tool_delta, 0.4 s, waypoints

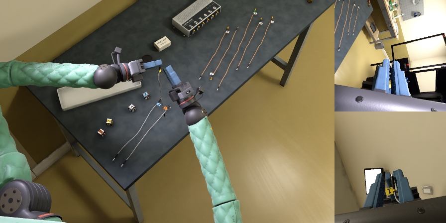R -17 1233 879, -50 -51 70, -34 86 38, 22. L -55 1211 894, 90 18 40, 34 -85 -39, 6. Camera 1581, -1 87 49, 100 2 0

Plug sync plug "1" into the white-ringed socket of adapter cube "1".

R484500513498500501500 L500500500500500500494
